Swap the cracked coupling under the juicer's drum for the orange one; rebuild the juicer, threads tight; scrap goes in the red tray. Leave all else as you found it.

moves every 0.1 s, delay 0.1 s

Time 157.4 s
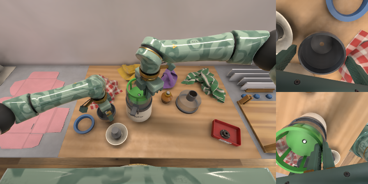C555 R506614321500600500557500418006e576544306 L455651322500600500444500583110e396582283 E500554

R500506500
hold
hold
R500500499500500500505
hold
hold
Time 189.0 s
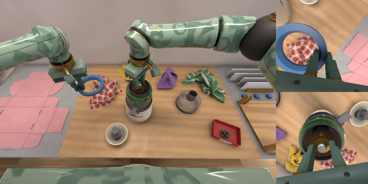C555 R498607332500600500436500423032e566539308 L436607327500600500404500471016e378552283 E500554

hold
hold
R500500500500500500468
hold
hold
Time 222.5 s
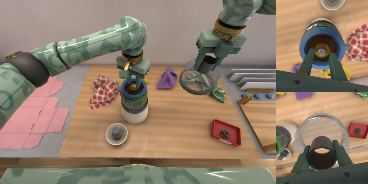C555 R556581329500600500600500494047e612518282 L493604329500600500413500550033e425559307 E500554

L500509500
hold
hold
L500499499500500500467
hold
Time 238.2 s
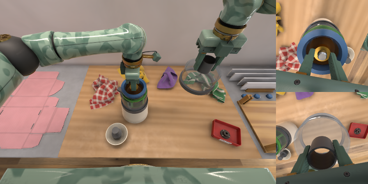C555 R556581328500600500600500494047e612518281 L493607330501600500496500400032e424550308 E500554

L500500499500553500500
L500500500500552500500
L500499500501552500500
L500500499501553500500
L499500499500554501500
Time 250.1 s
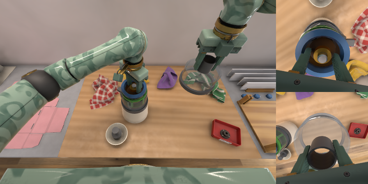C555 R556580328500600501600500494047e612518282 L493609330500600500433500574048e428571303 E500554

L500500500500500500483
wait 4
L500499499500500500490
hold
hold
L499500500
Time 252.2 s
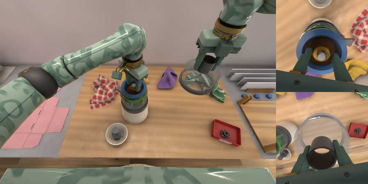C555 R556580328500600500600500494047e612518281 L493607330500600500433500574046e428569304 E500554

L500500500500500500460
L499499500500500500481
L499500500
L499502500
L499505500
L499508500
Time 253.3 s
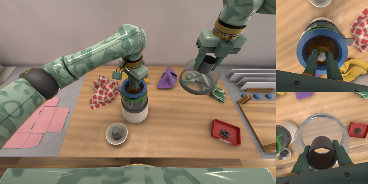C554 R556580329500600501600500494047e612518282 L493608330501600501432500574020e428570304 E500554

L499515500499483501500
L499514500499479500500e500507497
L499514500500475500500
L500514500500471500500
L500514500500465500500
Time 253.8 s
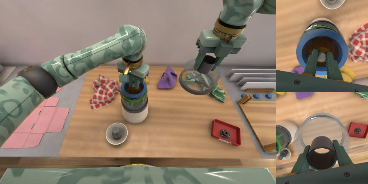C554 R556580329500600501600500494047e612518282 L493608330500600500412500548020e427568305 E500554

L500514500500462500500
L500514500500474500500
L499514500500487500500
hold
hold
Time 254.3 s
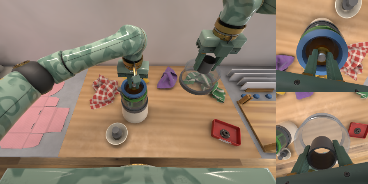C555 R556580329500600501600500494047e612518282 L493608330500600500400500510019e426565306 E500554

L499509500
L499505500
L500501500
L500498500500499500525
L500497500
hold
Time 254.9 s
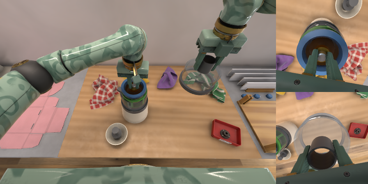C555 R556580328500600500600500494047e612518282 L493608329500600500400500509031e426564305 E500554

hold
L500501500
L500508500
L500515499
L499516499e502515495
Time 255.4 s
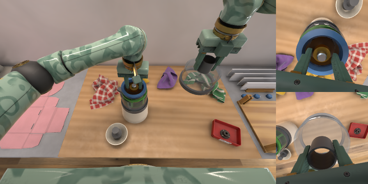C555 R556580328500600500600500494047e612518282 L493610330500600500400500509044e426565305 E500554

L499513499
L500511500
L499514499500500500497
L499518500499500501509
L499521499498499500500
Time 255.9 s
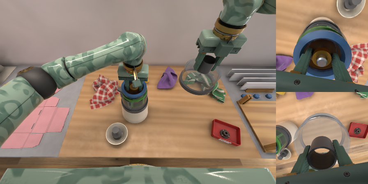C554 R556580329500600501600500494047e612518282 L493613330500600501400500509044e427569304 E500554

L499521499498494500500
L499521499499488500500
L500501502500502500507
hold
hold
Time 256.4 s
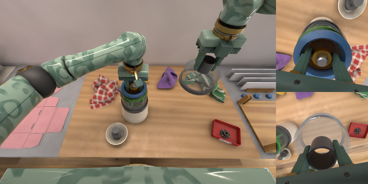C555 R556581328500600500600500494047e612518282 L493612330500600501400500507043e426568304 E500554

hold
hold
L500502498499500500500
L499502497498500499500
L499505496
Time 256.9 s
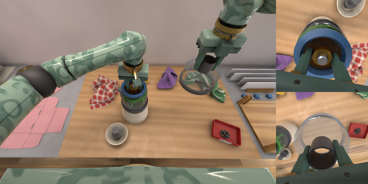C555 R556580328500600500600500494047e612518281 L493612330500600501400500508044e427568304 E500554

L499509497
L499512497
L500516497
L500518497
L499520497498500501495
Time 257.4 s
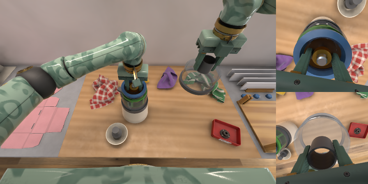C555 R556580329500600501600500494047e612518282 L493613331501600501400501508044e426568304 E500554

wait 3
L499520497498499500500
L499520497498497500500
L499520497498495500500
L499520497498491500500
L500520498498487500500
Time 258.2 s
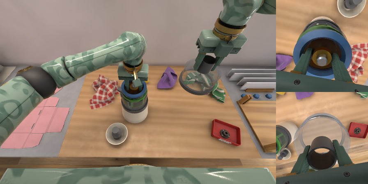C554 R556580329500600501600500494047e612518282 L493613331500600502400500507044e427568304 E500554

L500520498498483500500
L500501502500501500500
hold
hold
hold
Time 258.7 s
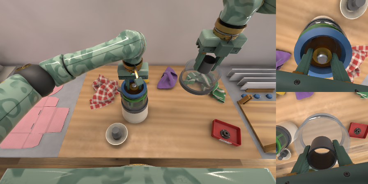C555 R556580328500600500600500494047e612518282 L493612331501600502400501500040e426567304 E500554

hold
L500503499500499500505
hold
hold
L500501499
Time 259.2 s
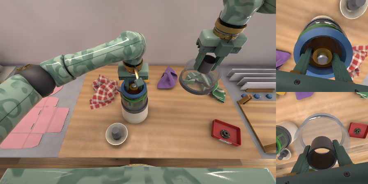C555 R556580328500600501600500494047e612518282 L493612331500600502400500500045e426567304 E500554

L500499499499500500500
L500492499498500500500
L500483499498500500497
L498474499
L493473498499500500489
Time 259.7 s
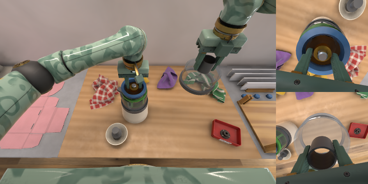C555 R556580328500600500600500494047e612518281 L493608331500600500400500499042e426564305 E500554

L481480497
L471490496500500500495
L472496496
L480498497
L491499498
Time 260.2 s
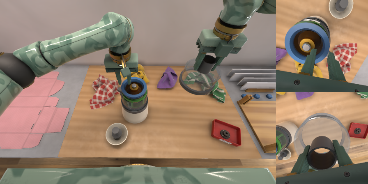C555 R556580328500600500600500494047e612518281 L483601329500600500400500499026e417558305 E500554

L497500499
hold
hold
L500506500e502509498
L500513500
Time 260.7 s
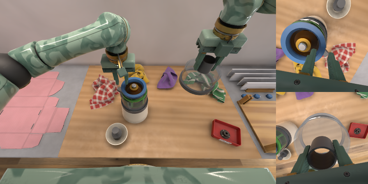C555 R556580328500600500600500494047e612518282 L481601329500600500400500499026e414558304 E500554

L500519499
L500520500
L499518500
L499514499
L500508499
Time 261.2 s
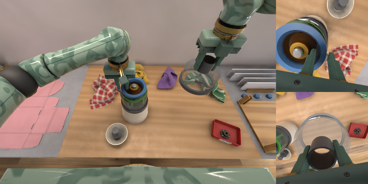C555 R556580328500600500600500494047e612518282 L481610329500600500400500499026e415565302 E500554

hold
hold
hold
L499499499500500500474
hold
hold
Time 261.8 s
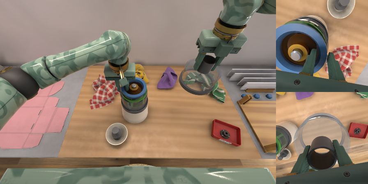C555 R556581328500600500600500494047e612518282 L481612329500600500400500499025e415567302 E500554

hold
L500494500
L500483500
L497470498
L491462496
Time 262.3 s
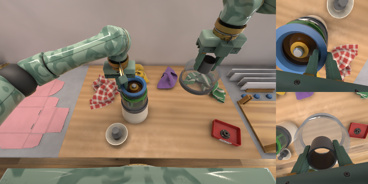C555 R556581328500600500600500494047e612518281 L481607329500600500400500499017e415565302 E500554

L478468493
L461483489
L450502486e455505478
L447516484e455516471
L452528485
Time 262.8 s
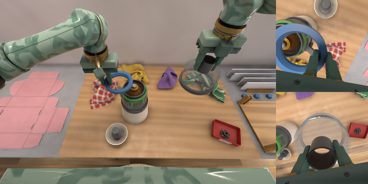C555 R556581328500600500600500494047e612518281 L467597326500600500400500499016e401556299 E500554

L459537488
L464543489
L465545490
L465546490
L466545490
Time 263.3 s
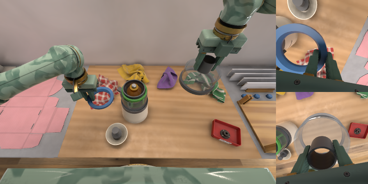C555 R556580328500600500600500494047e612518281 L444619319500600499400500499016e384569282 E500554

L466545490
L466546490
L466545490
L466545489
L467544490
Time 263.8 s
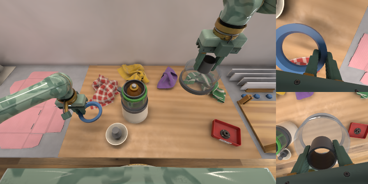C555 R556580328500600500600500494047e612518281 L428641315500600499400500499016e376577265 E500554

L469542490
L472537492
L478529493
L487517496
L494507498
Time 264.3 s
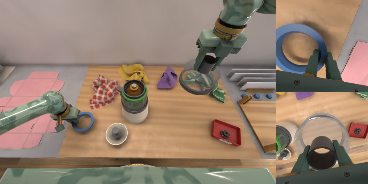C555 R556580328500600500600500494047e612518281 L412662310500600499400500499016e373579256 E500554

hold
hold
hold
L501507499
L501514499
L500514499
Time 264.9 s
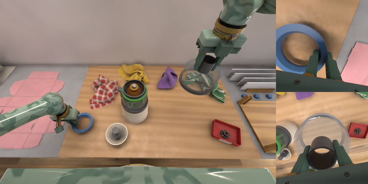C555 R556580328500600500600500494047e612518282 L411664310500600500400500499016e374580256 E500554

L499509500
L500504500
hold
hold
L500502500500501500510
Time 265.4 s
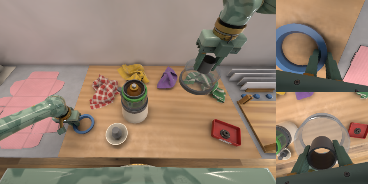C555 R556580328500600501600500494047e612518282 L411668310500600500400500499016e375582256 E500554

hold
L501502500500500500500
hold
L503500500
L503490500
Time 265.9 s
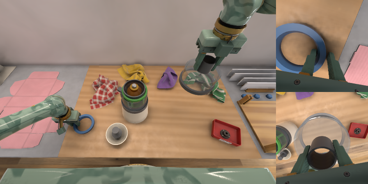C555 R556580328500600501600500494047e612518282 L411668310500600500400500500026e375582256 E500554

L503477500500500500505
L508464502
R500499499 L517457504500500500509
L527455507
L534456508500500500509e507499518
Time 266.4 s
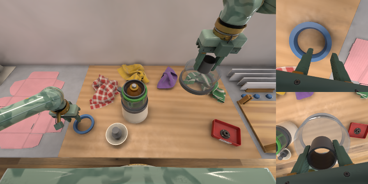C555 R556580328500600501600500494047e612518282 L416653312500600500400500500040e372577257 E500554

L538457509
L539458509499500500508
L539458509
L539457509500500500509
L538457509
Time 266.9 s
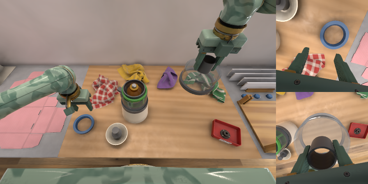C555 R556580328500600500600500494047e612518282 L436631316500600500400500500066e378576270 E500554

L538457509500500500510
L540458509
L542461509499500499510
L545464510
L547467511500500500510
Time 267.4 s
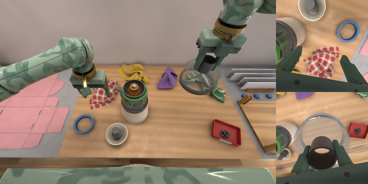C555 R556580328500600500600500494047e612518282 L454611320500600500400500500086e390567289 E500554

L548473511500500500500
L551479512500500499510
L553488512e549493521
L551495512500500500504e549501515
L541501509e541503510
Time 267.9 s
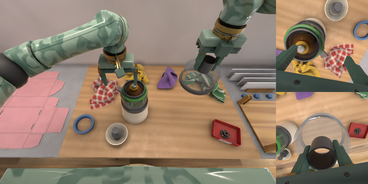C555 R556580328500600500600500494047e612518282 L480599326500600499400500500106e413557304 E500554

L529504506
L514504503501500499500
L505502501
L500500500
hold
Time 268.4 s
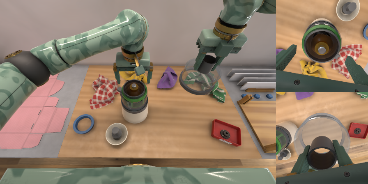C555 R556580328500600500600500494047e612518281 L493600329500600499400500499110e426558307 E500554

L500501499
L499508500
L499515500
L499520500
L499522500
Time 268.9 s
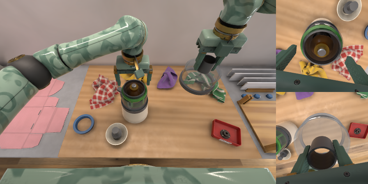C555 R556580328500600500600500494047e612518281 L493604329500600499400500499110e426561306 E500554

L500520500
L500516499
L500508499
hold
L500500500
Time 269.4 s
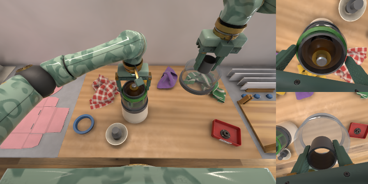C555 R556580328500600500600500494047e612518281 L493612329500600499400500499110e426567304 E500554

hold
L500500499500500500495
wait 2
L499499500500500500495
hold
L500499500500500500495
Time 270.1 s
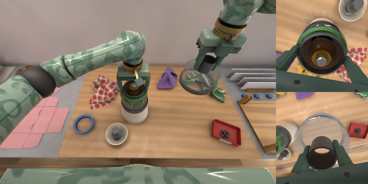C555 R556580328500600500600500494047e612518281 L493612329500600499400500500100e426568304 E500554

hold
L499499500500500500495
hold
L499499500500498500500
L499499500501497500500
L499499500501494500500
L499499500500491500500
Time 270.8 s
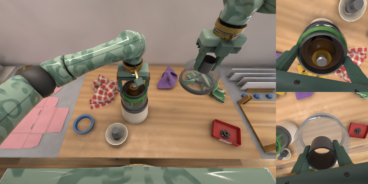C555 R556580328500600500600500494047e612518281 L493612329500600499400500499099e426567304 E500554

L499499499500488500500
L499499500500486500500
L499500500500485500500
L499500500500485500500
hold
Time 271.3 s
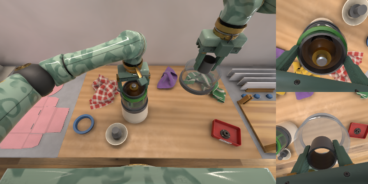C555 R556580328500600500600500494047e612518281 L493612330500600500401500486100e426566304 E500554

L499499499500496500500
hold
hold
L499499499500497500490
hold
L499499499500495500500
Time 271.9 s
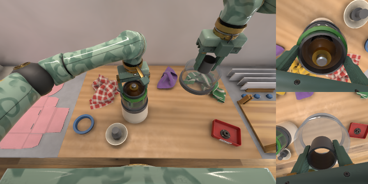C555 R556580328500600500600500494047e612518281 L493612329500600500403500477099e426566304 E500554

L499499499500494500500
L499499499500491500500
L500499499500489500500
L500499499500488500500
L500499499500486500500
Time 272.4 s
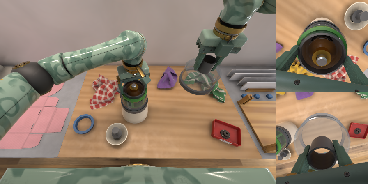C555 R556580328500600500600500494047e612518281 L493612329500600500404500472099e426565305 E500554

L500499500500484500500e500501499
L500499500500484500500
L500499500500489500500
hold
hold
